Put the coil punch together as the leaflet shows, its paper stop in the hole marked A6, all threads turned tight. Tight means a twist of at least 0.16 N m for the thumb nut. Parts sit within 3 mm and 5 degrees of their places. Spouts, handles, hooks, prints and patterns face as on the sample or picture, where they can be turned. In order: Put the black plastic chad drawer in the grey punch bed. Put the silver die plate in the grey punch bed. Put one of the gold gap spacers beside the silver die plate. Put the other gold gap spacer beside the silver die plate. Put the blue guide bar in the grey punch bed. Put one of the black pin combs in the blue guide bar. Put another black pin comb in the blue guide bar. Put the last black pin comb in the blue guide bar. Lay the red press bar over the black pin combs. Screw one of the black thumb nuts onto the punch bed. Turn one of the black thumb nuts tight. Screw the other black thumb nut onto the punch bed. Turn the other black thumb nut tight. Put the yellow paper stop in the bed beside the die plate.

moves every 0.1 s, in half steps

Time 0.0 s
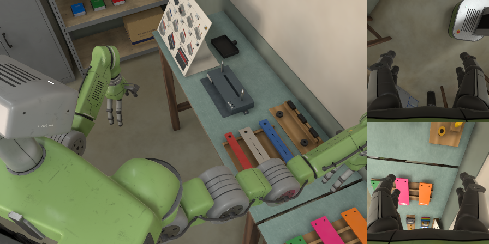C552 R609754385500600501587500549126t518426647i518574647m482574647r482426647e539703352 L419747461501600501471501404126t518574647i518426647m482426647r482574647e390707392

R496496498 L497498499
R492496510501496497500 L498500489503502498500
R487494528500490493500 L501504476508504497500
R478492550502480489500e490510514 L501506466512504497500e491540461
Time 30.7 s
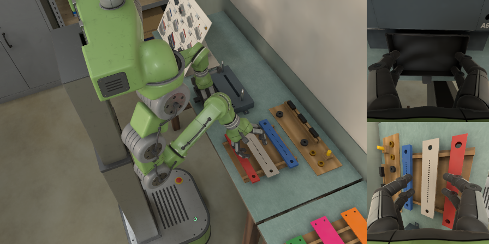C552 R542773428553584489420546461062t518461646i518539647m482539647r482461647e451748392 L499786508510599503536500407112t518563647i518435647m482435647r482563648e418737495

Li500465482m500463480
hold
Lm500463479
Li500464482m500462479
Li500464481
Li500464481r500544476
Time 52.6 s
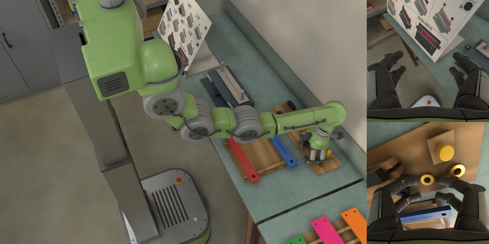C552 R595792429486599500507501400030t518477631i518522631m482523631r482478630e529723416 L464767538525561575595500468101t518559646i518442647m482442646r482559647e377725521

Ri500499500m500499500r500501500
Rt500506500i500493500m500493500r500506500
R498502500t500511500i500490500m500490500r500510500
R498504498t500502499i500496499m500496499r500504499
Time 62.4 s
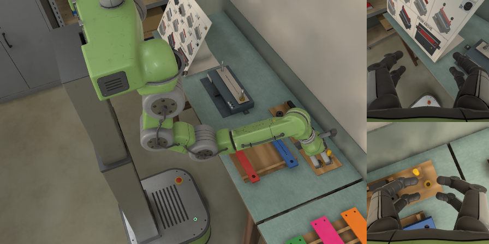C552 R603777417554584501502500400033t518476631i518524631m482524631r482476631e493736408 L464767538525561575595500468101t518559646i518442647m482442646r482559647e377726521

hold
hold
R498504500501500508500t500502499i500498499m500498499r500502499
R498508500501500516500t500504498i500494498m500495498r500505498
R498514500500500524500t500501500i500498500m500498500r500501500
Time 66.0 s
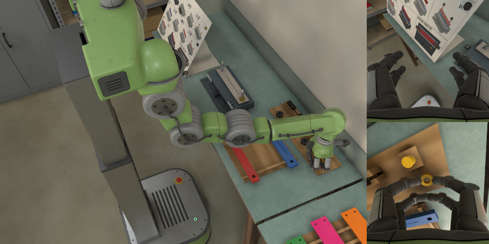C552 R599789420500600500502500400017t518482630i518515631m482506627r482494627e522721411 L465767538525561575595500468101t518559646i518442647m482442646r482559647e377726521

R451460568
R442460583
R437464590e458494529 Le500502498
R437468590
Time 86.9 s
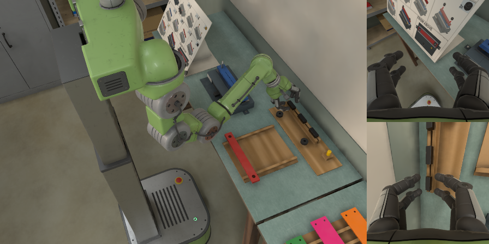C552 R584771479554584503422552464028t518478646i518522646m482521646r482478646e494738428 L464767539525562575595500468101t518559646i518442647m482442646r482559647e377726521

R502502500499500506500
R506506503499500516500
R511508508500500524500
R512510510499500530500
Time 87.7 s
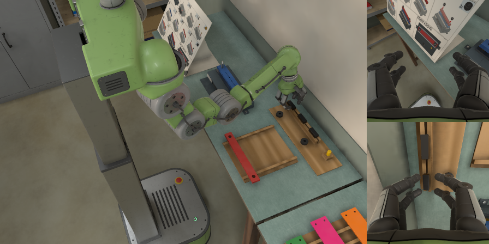C552 R588776483518598501408517464028t518478646i518522646m482522646r482478646e513725437 L464767539525562575595500468101t518559646i518442647m482442646r482559647e377726521

R512514510500500533500
R511516508499500528500
R506524503499502518500
R502526500501500508500
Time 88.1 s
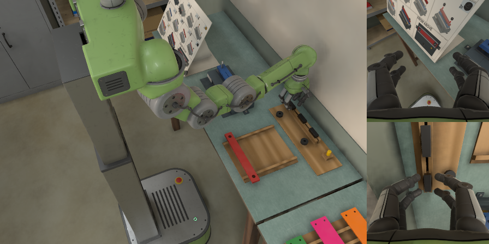C552 R589780485500600499407500464028t518478646i518522646m482522646r482478646e524715442 L464767539525562575595500468101t518559646i518442647m482442646r482559647e377725521

R498520500
hold
R498498498
hold
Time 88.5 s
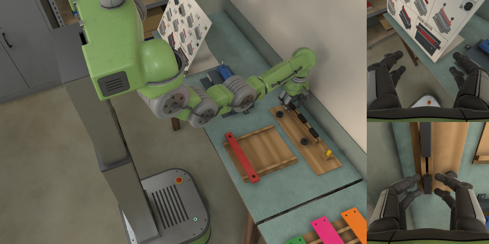C552 R589782485500600500407500464028t518478646i518522646m482522646r482478646e525715442 L464767539525562575595500468101t518559646i518442647m482442646r482559647e377725521

Rt500502500i500498500m500498500r500502500
Rt500504500i500495500m500496500r500504500
Rm500496500r500504500
Rt500504500i500495500m500496500r500504500
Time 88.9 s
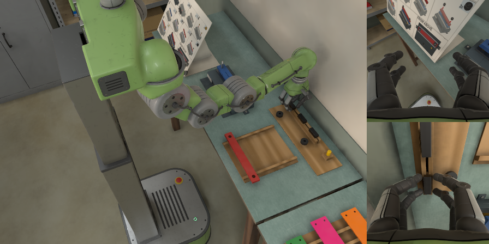C552 R589782485500600500407500464020t518482646i518518646m482518646r482482646e525715442 L464767539525562575595500468101t518559646i518442647m482442646r482559647e377726521

Rt500504500i500495500m500496500r500504500
Rt500504500i500495500m500496500r500504500
Rt500504500i500495500m500496500r500504500
Rt500499500i500499500m500495500r500505500
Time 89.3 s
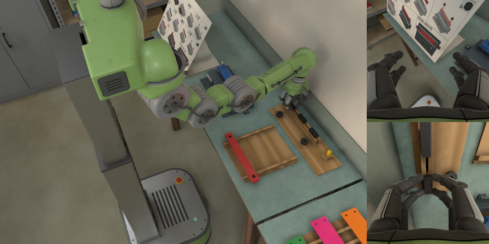C552 R589782485500600500407500464014t518485647i518514647m482515647r482485647e525716442 L464767539525562575595500468101t518559646i518442647m482442646r482559647e377726521

Rt500502499i500495498m500496499r500504499
Rt500509496i500486494m500488495r500512495
Rt500515493i500479490m500480490r500520490
Rt500516493i500478489m500478489r500522489
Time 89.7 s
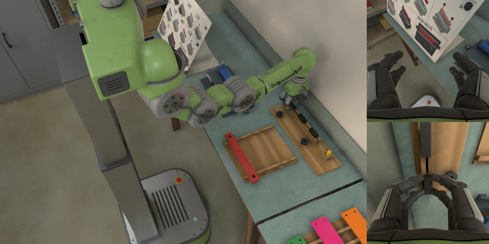C552 R589782485500600500407500464011t518486646i518513646m482513646r482486646e525716442 L464767539525562575595500468101t518559646i518442647m482442646r482559647e377726521

R498496498
R498480498
R498462498
R496448501
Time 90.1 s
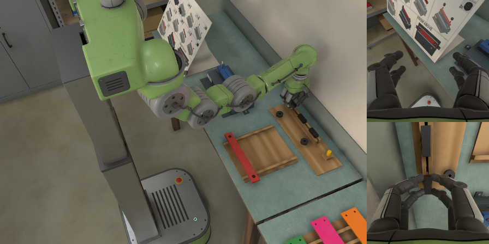C552 R589777485500600500407500464011t518486646i518512646m482513646r482487646e525715442 L464767539525562575595500468101t518559646i518442647m482442646r482559647e377725521

R489442504
R468436519
R447436533
R429448546
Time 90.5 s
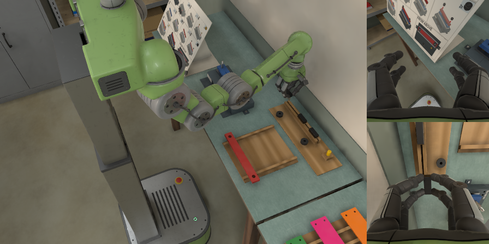C552 R582765490501600500407501464011t518486646i518512646m482513646r482487646e521713444 L464767539525562575595500468101t518559646i518442647m482442646r482559647e377726521

R417460554
R412474559
R412482561
R412492559
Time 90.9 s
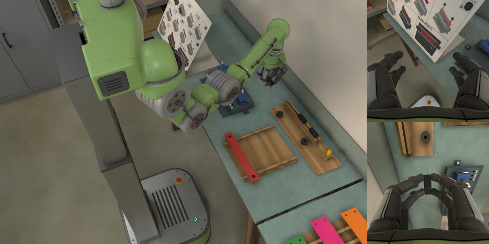C552 R564760503501600500407501464011t518486646i518512646m482513646r482487646e512713448 L464767539525562575595500468101t518559646i518442647m482442646r482559647e377726521

R412496559e461502523
R410502559e461502523
R410504559e463504526
R410508559e463506526
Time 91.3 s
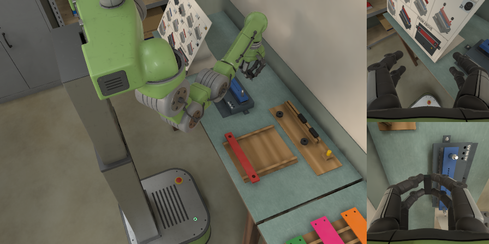C552 R548761514500600500407500464011t518486646i518512646m482513646r482487646e504714453 L464767539525562575595500468101t518559646i518442647m482442646r482559647e378725521

R412508559
R417512556
R424516549
R441518536
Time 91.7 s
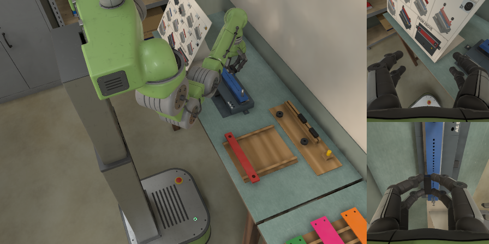C552 R529764527500600499407500464011t518486646i518512646m482513646r482487646e496716459 L464767539525562575595500468101t518559646i518442647m482442646r482559647e378726521

R459514525
R477510512
R491506504
R496502499
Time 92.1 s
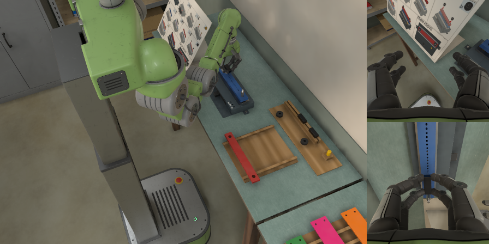C552 R525766530500600500407500464011t518486646i518512646m482513646r482487646e494717461 L464767539525562575595500468101t518559646i518442647m482442646r482559647e378726521

hold
hold
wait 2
R501502496
R499506496500502500500
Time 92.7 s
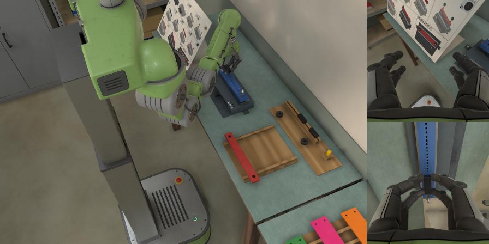C552 R525766530500600500407500464011t518486646i518512646m482513646r482487646e494717460 L464767539525562575595500468101t518559646i518442647m482442646r482559647e378726521

R499510496
R498510498
R498506498
hold
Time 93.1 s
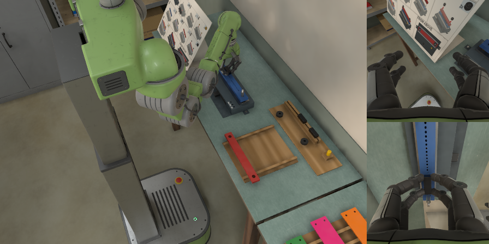C552 R525769530500600500407500465011t518486646i518512646m482513646r482487646e494718460 L464767539525562575595500468101t518559646i518442647m482442646r482559647e378726521

hold
hold
R498510498
R498522498
R498524498
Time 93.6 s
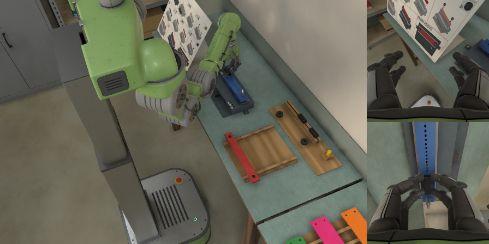C552 R525771530500600500407500464011t518486646i518512646m482513646r482487646e494719460 L464767539525562575595500468101t518559646i518442647m482442646r482559647e378726521

R500516498
R501508496
R498502498
hold
hold
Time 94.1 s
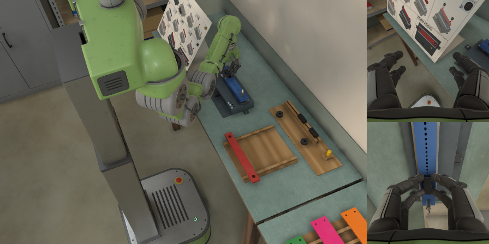C552 R525774530500600500407500465010t518486646i518512646m482513646r482487646e494720460 L464767539525562575595500468101t518559646i518442647m482442646r482559647e378726521

Rt500511496i500484493m500483493r500516493
Rt500504499i500494498m500494498r500506498
Rt500499500i500501500m500501500r500499500
R501494496t500499500i500501500m500501500r500499500
R506480491t500498500i500502500m500502500r500499500
R514464480501500496500t500498500i500502500m500502500r500498500
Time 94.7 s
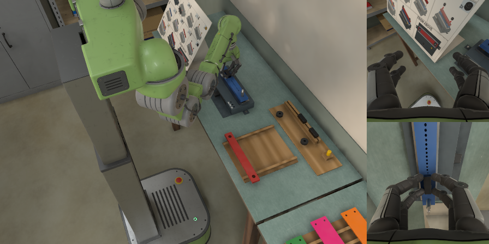C552 R525773530500600500407500464015t518484646i518515647m482515647r482484647e494720460 L464767539525562575595500468101t518559646i518442647m482442646r482559647e378726521

R534458459500500490500t500495500i500506500m500506500r500495500
R554466439499500486500i500506500r500494500
R566474427497500483500i500505500
R571484421497500481500
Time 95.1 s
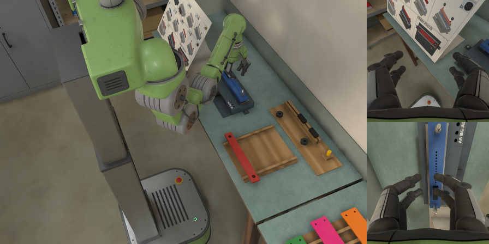C552 R536765519509600500407508464026t518479646i518520646m482521647r482479646e495720453 L464767539525562575595500468101t518559646i518442647m482442646r482559647e378726521

R574490420497500481500t500499500m500501500
R574494420497500481500i500501500m500501500
R573498420497500481500
R572500419497500481500
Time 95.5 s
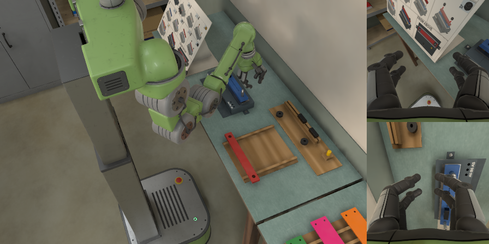C552 R551764503522598499409520464028t518478646i518522647m482522647r482478646e495725443 L464767539525562575595500468101t518559646i518442647m482442646r482559647e377725521

R572502419498500479500
R574504420498500479500
R574506420498500479500
R571506421497500481500
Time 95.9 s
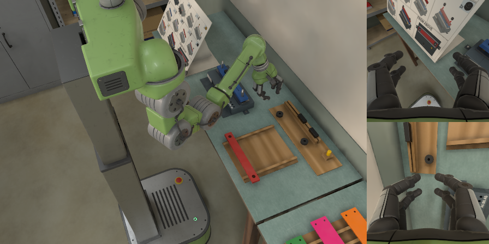C552 R567764486535594498413532464028t518478646i518522647m482522647r482478646e495730434 L464767539525562575595500468101t518559646i518442647m482442646r482559647e377725521

R571510421497500481500
R571512421498500479500
R569514423498500479500
R564516428497500481500
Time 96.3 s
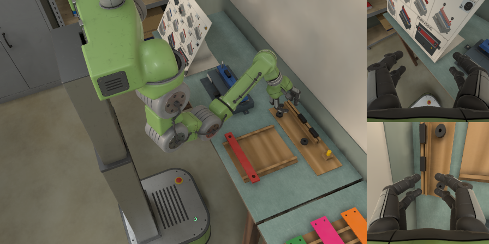C552 R583767470548588496418543463028t518478646i518522647m482522647r482478646e495734426 L464767539525562575595500468101t518559646i518442647m482442646r482559647e377725521

R549514444499500486500
R533514461500500490500
R518510479
R508506491
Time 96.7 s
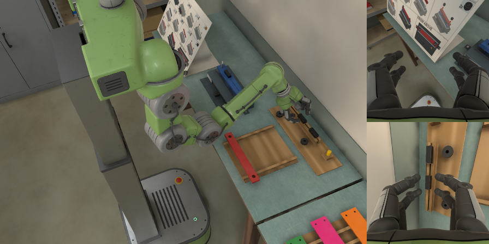C552 R591770462554584496421548463028t518478646i518522647m482522647r482478646e495737423 L464767538525562575595500468101t518559646i518442647m482442646r482559647e377725521

R500502498
hold
R498500498
hold
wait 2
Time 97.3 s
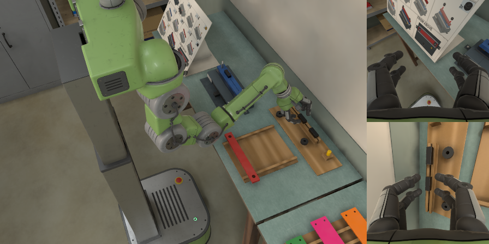C552 R591770461554584496421549462028t518478646i518522647m482522647r482478646e495737423 L464767539525562575595500468101t518559646i518442647m482442646r482559647e377725521

R502502500501500506500
R506504503501500514500
R511508506502500525500
R513512508503500531500
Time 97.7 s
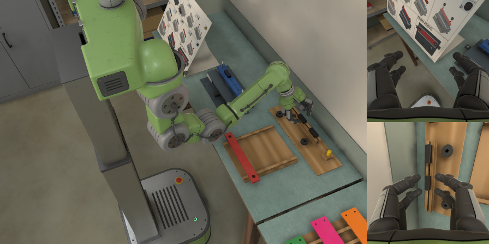C552 R592772462545589496417541463028t518478646i518522647m482522647r482478646e500734425 L464767538525561575595500468101t518559646i518442647m482442646r482559647e377725521

R515514509502500535500
R515514509503500537500
R515512509503500537500
R513512508504500535500
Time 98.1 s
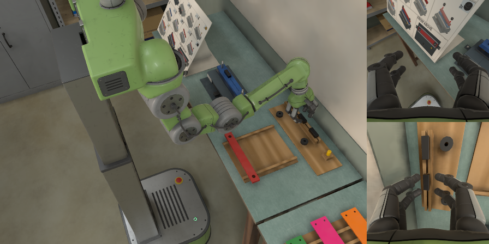C552 R594775464524597498410522463028t518478646i518522647m482522647r482478646e514725430 L464767539525562575595500468101t518559646i518442647m482442646r482559647e377725521

R513514508504500533500
R511518506503500529500
R506524503503500519500
R502526500
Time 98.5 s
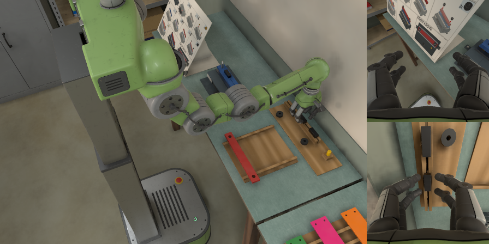C552 R597779466501600500407500464028t518478646i518522647m482522647r482478646e527716433 L464767539525562575595500468101t518559646i518442647m482442646r482559647e377725521

R498518498
R498504498
hold
hold
